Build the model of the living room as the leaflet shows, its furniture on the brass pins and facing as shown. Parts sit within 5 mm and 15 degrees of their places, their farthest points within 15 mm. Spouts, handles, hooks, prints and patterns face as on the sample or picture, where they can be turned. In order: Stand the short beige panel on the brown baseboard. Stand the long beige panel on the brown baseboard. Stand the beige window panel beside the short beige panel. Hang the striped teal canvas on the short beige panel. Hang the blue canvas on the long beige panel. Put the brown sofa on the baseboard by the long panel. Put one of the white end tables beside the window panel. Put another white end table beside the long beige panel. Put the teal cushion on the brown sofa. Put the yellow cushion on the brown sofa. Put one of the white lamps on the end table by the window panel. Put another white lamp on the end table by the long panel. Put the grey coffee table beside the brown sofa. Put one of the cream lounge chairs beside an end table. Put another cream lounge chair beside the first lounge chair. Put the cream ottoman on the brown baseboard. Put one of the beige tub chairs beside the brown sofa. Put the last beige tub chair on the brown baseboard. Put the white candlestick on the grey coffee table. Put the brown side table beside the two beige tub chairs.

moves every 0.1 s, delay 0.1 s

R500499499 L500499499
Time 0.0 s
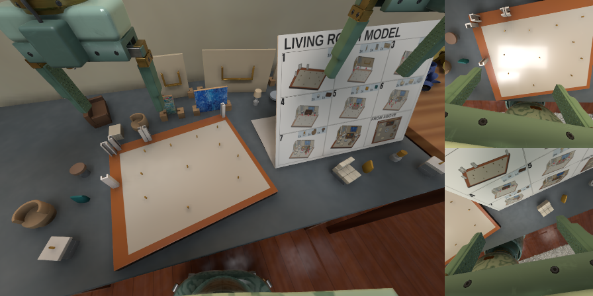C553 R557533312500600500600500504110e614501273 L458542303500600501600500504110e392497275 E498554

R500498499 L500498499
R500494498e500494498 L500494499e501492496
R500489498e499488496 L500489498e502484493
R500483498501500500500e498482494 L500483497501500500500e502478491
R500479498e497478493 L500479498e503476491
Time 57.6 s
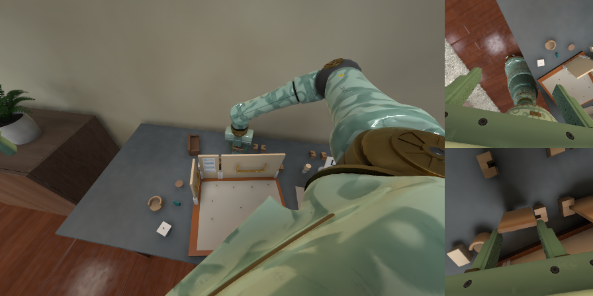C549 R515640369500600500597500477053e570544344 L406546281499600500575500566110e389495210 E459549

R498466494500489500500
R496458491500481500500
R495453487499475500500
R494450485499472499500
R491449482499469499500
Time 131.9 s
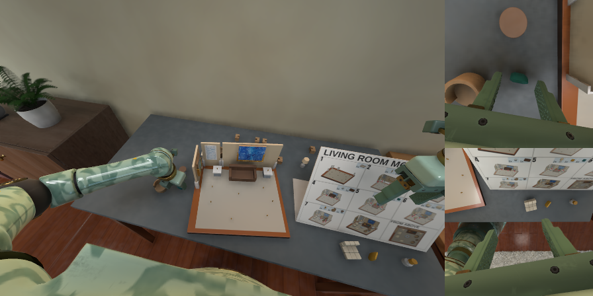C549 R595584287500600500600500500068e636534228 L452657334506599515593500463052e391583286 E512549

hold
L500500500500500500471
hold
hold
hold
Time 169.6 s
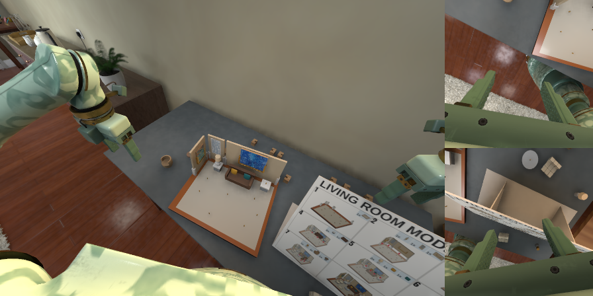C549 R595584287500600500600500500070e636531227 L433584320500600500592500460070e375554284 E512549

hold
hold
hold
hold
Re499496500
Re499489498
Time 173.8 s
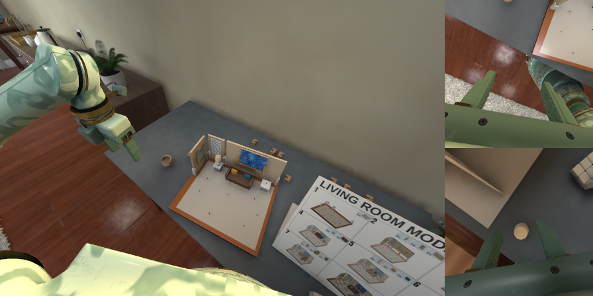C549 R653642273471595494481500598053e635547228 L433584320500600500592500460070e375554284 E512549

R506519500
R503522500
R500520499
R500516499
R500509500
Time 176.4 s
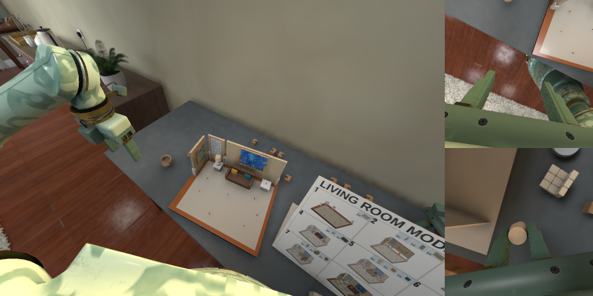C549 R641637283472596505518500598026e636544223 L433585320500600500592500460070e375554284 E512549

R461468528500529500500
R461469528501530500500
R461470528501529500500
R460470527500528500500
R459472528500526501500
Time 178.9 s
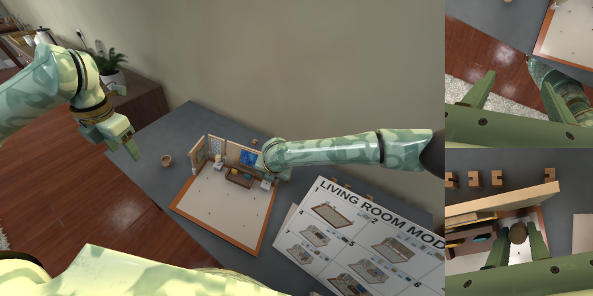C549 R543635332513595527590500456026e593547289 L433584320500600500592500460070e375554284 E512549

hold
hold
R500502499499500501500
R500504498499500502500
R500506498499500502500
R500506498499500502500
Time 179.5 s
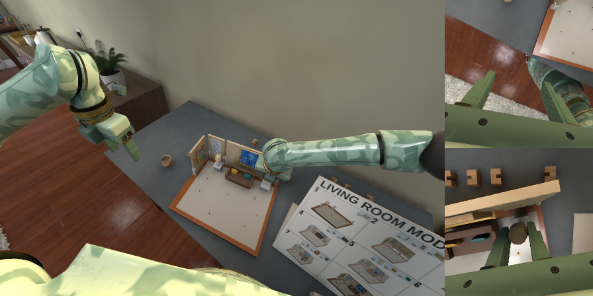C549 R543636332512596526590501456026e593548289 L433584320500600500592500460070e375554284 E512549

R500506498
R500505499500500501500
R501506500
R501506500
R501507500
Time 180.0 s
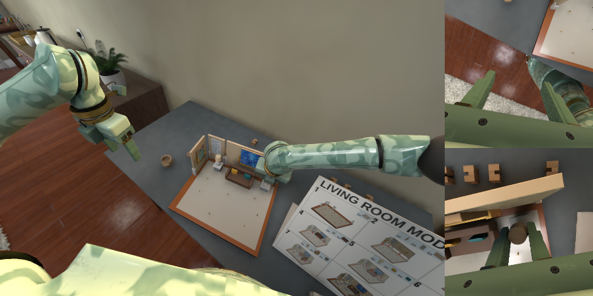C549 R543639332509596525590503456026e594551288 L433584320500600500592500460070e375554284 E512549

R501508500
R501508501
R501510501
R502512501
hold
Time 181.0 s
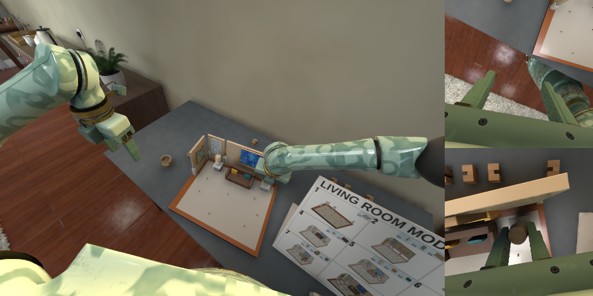C549 R543640332509596525590503456026e594551288 L433584320500600500592500460070e375554284 E512549

hold
R501501499500500500512
hold
hold
hold
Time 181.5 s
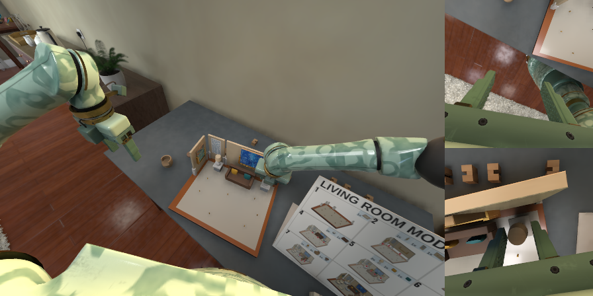C549 R543640332509596526590503456038e594551288 L433584320500600500592500460070e375554284 E512549

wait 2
R500491500
R500481500
R502471499500498500500
R506464498500495500503
R517460496499487500500
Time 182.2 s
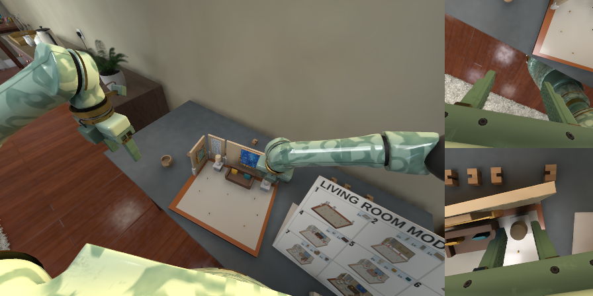C549 R544631332509596526591503458040e598544287 L433584320500600500592500460070e375554284 E512549

R529460493499478500505
R539464491498471499500
R544470490498468499510
R547478490498468500500
R551485491499469500514
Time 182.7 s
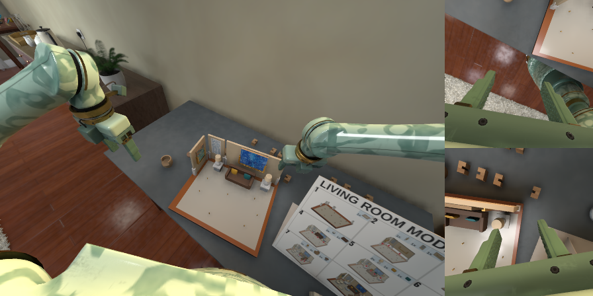C549 R561613328498596526600502502056e619535269 L433584320500600500592500460070e375554284 E512549

R553495494499472499500
R554505495499474499509
R550517493499475499500
R546527490499473499500
R540535487499472499500
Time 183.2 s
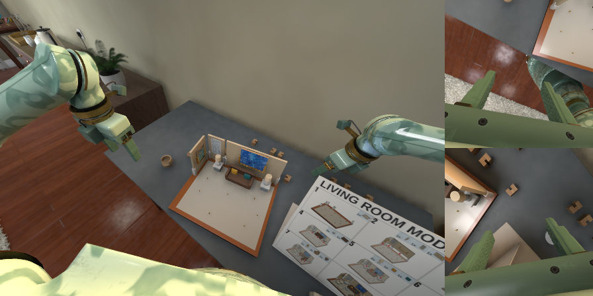C549 R586613325487597523590502544079e629539253 L433584320500600500592500460070e375554284 E512549

R535539485500471500500
R531543483500470500500e502516491
R528544483500471499503
R525543484500473499500
R522539486500477499500
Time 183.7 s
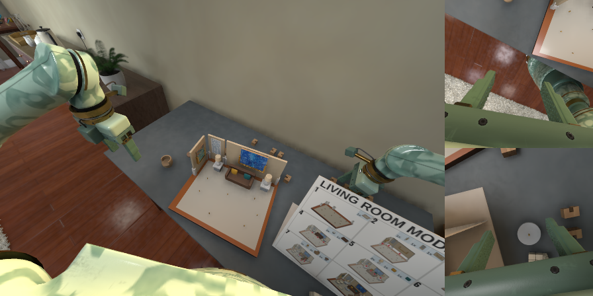C549 R604634318479597513556501583081e630548248 L433584320500600500592500460070e375554284 E512549

R516530490501483499500
R510522493501489500500
R504511497
R501503499
R500499500500500499500
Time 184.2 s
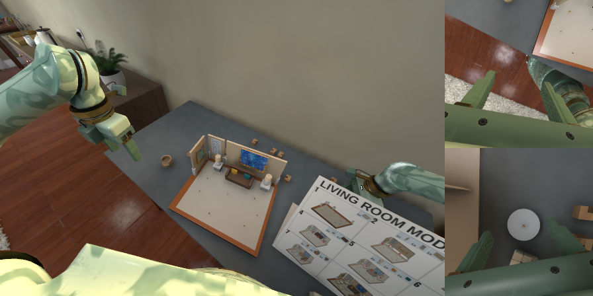C549 R611649313476597508533500595082e629556248 L433584320500600500592500460070e375554284 E512549

hold
hold
R500505503
R501511505
R501516504
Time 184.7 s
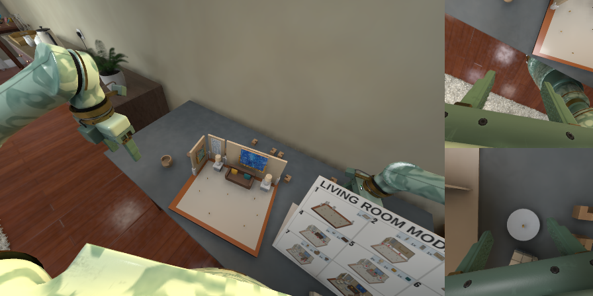C549 R611649314477597508533500595082e628556249 L433584320500600500592500460070e375554284 E512549

R500518502
R500517500
R500514500
R501508500
hold
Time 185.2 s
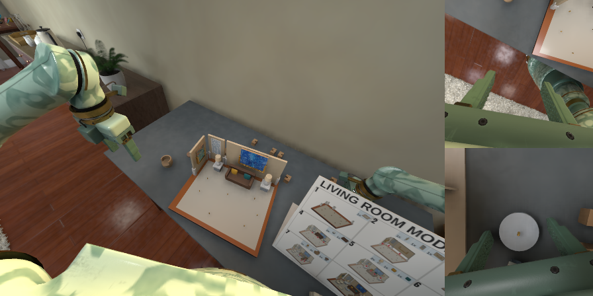C549 R612658315477597508533500594082e625562252 L433584320500600500592500460070e375554284 E512549

hold
R500499500500500500460
R500499500500500500460
R500500500500500500460
R500500499500500500490
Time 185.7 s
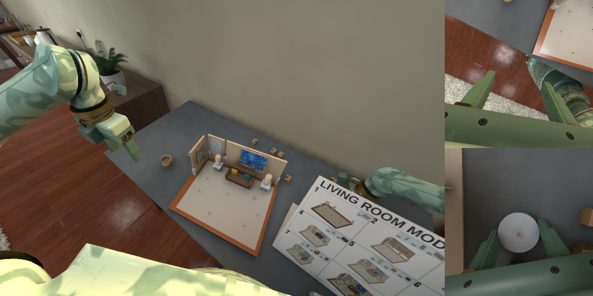C549 R612659315477597508533500594056e625562253 L433584320500600500592500460070e375554284 E512549

R500500499500500500490
R500500499500500500490
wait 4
R498490501
R494480503e505486500
R486470508500501500500
R478464513500502500500
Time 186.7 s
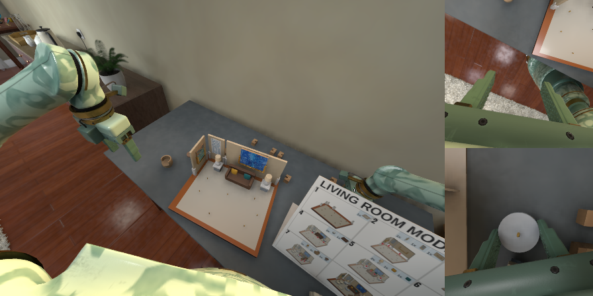C549 R610653316477597508533500594056e626557252 L433584320500600500592500460070e375554284 E512549

R472460516500502500500
R469459518500503500500
R468460518500503500500
R467461518500502500500
R464461517500502500500e493481517
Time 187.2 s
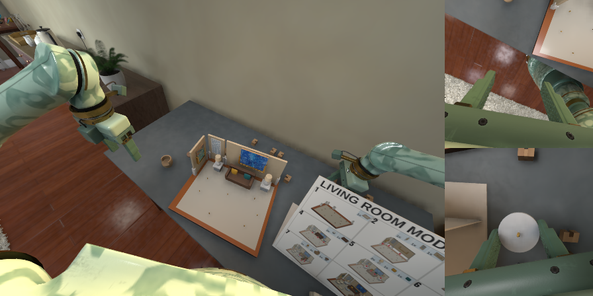C549 R595633324478597509537500593056e626548257 L433584320500600500592500460070e375554284 E512549

R461463515500503500500e491480519
R460467511e490482518
R457469509500502501500
R453473505
R450477502500501500500
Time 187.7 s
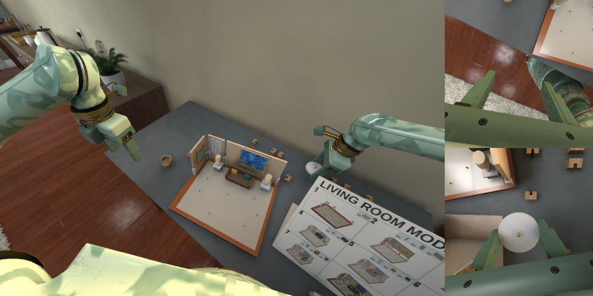C549 R574616331478597510541500591056e621540266 L433585320500600500592500460070e375554284 E512549

R448484499500501500500
R447490497
R446499495501501500500e477494524
R447506495e473497525
R448514494e470504525
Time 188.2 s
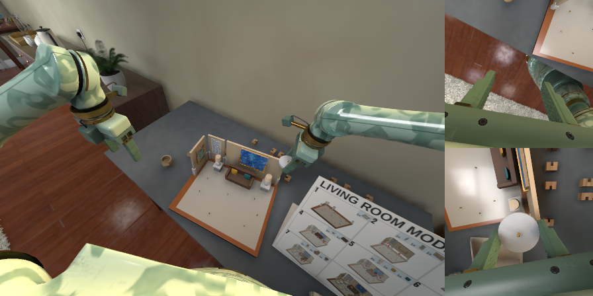C549 R550610330478597510542500591056e612536276 L433584320500600500592500460070e375554284 E512549

R450518494e468509524
R452525493500501501500
R454528494
R456531494
R459533495501500500500
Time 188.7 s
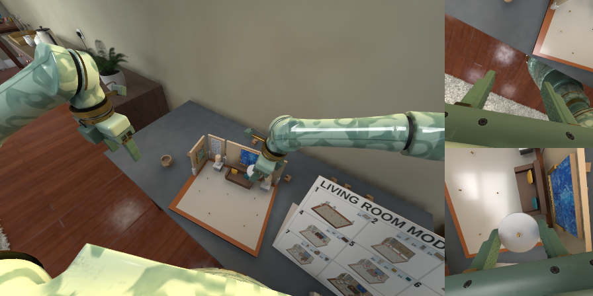C549 R521622326478597510543500590056e591543290 L433584320500600500592500460070e375554284 E512549

R462538495
R468541496
R476541497
R484537498
R492530498
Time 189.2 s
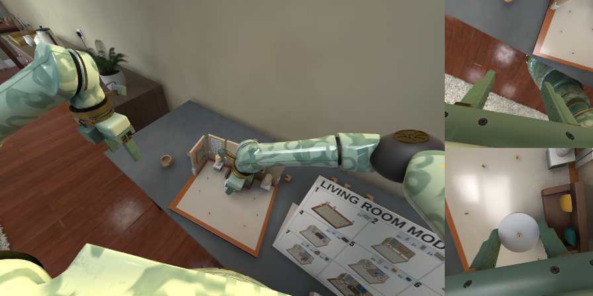C549 R505640324478597510544500590056e578556293 L433584320500600500592500460070e375554284 E512549

R498521499
R500511500
hold
hold
hold
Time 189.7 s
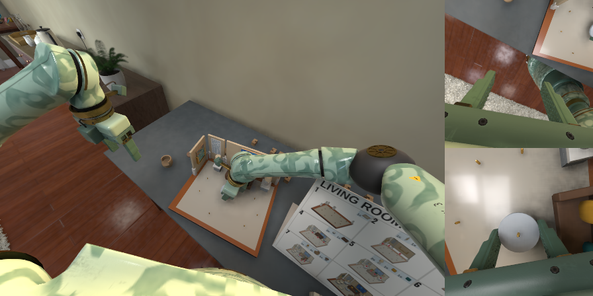C549 R503650324478597511544500590056e573563292 L433584320500600500592500460070e375554284 E512549

R501501500
R501503499499500501500
R501505499
R500505499499500501500
R500505499
R500505499
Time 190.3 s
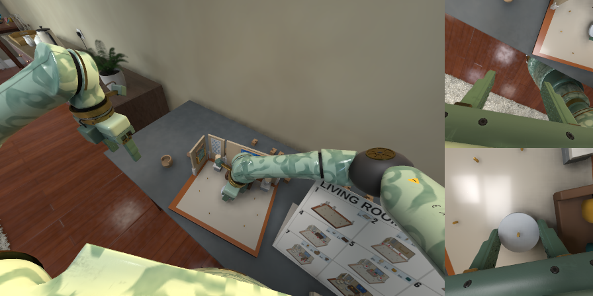C549 R503652324477597509544502590056e574564291 L433584320500600500592500460070e375554284 E512549

R500507500e496501500
R501508500
R500508500
R500509500
R500509500
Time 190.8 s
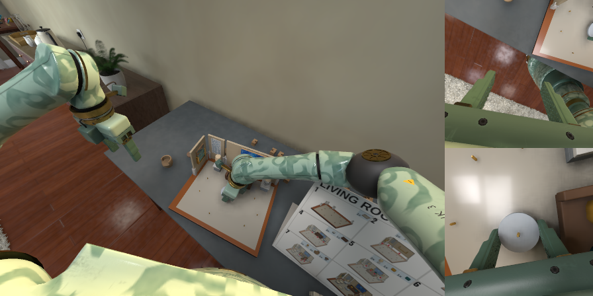C549 R503654324477597509544502590056e572565292 L433584320500600500592500460070e375554285 E512549

R500511500
hold
R500500501500500500500
R501500500
hold
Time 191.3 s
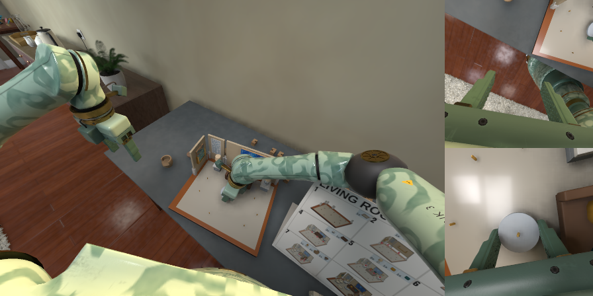C549 R503654324476597509543502590056e572565292 L433584320500600500592500460070e375554285 E512549

R500501500
hold
hold
R501501499500500499512
hold
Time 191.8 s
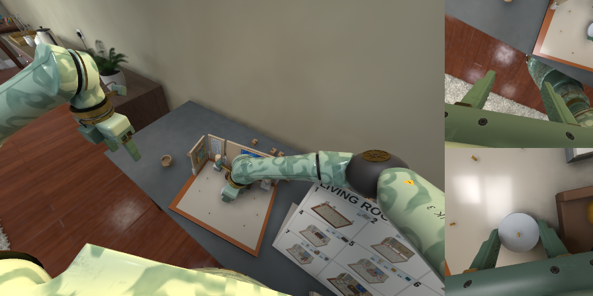C549 R503654324476597509543502590056e573565291 L433584320500600500592500460070e375554284 E512549

hold
hold
hold
hold
R500491500
R500482500
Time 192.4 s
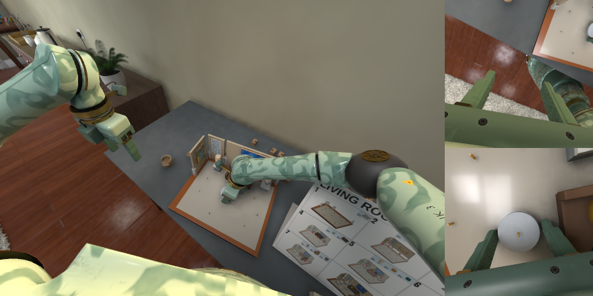C549 R503654324477597509543502590068e572565291 L433584320500600500592500460070e375554284 E512549

R500474500
R500469500500500500497
R500460500
R500452500500500500497
R500445500
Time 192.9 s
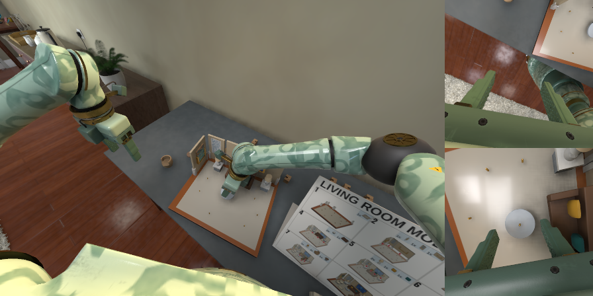C549 R503635324477597510543501590063e578553294 L433584320500600500592500460070e375554284 E512549

R499445500e507461503
R500447500e507462501
R499452499499501500497e504466500
R500463499
R500474500
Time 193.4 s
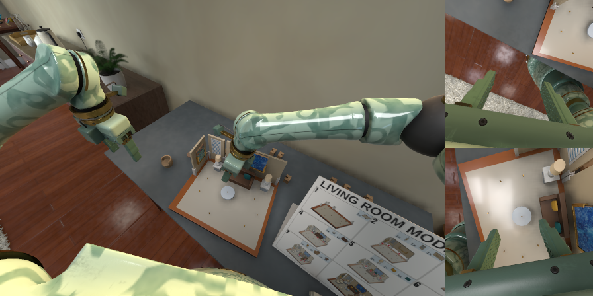C549 R503611324477597510544501590060e580538294 L433584320500600500592500460070e375554284 E512549

R500487500
hold
hold
hold
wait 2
B503507500
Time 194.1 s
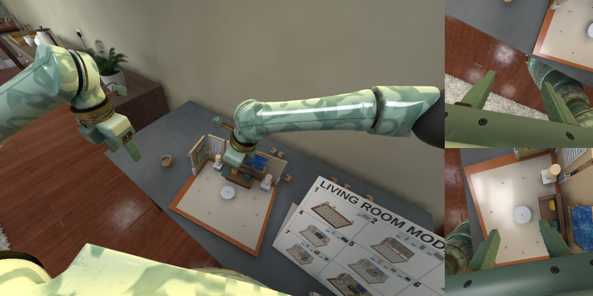C549 R503607324477597509544502590060e581533294 L433584320500600500592500460070e375554284 E512549

B508518500
B514531501
B519542501
B523551501
B525555501
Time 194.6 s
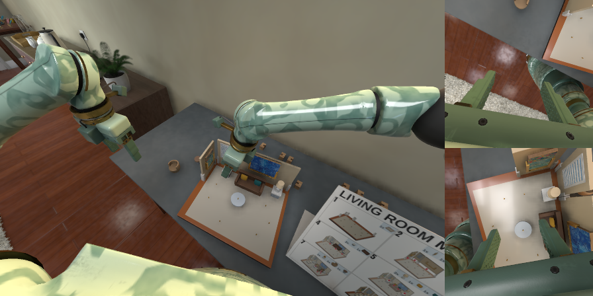C549 R503607324477597509544502590060e581533294 L433584320500600500592500460070e375554284 E512549

B526557502
B525555502
B522550501
B519542501
B514530501
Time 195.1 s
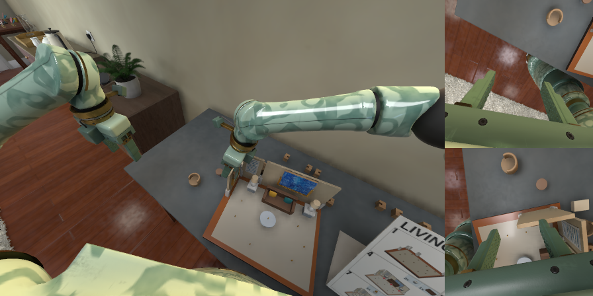C549 R503607323477597509544502590060e583533292 L433585320500600500592500460070e378554282 E512549

B508517501
hold
hold
hold
hold
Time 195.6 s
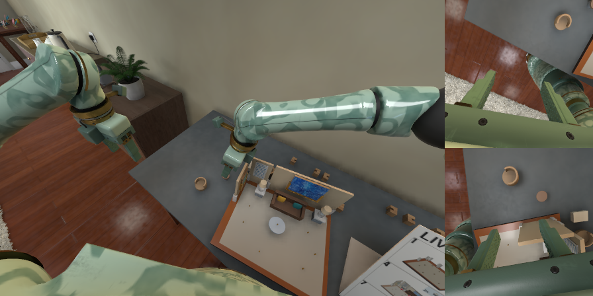C548 R503606324477597509544502590060e580533295 L433584320500600500592500460070e374554285 E512549

hold
hold
hold
R511499497500501499500
R523500496499502498500
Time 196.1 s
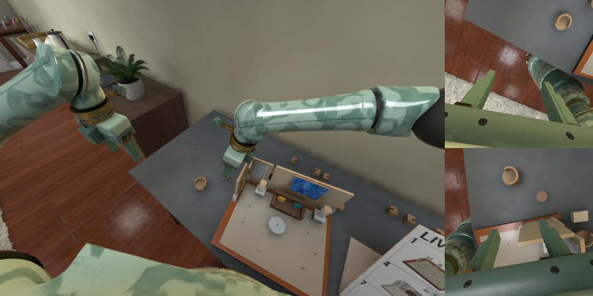C549 R503607323477597509544502590060e581533294 L433584320500600500592500460070e375554284 E512549

R537500494498503497500
R547501491498504496500
R554501489498505496500
R557500489497505495500
R558501489497505495500
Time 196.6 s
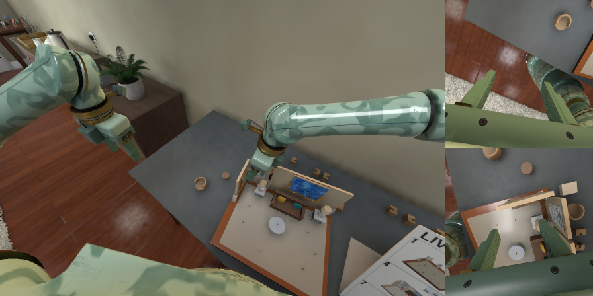C549 R528607319484598508551501586060e599530286 L433584320500600500592500460070e375554284 E512549

R557501489497505495503
R557502488497505495500
R558503487497505495500
R557504487497505496500
R557504486497504496500
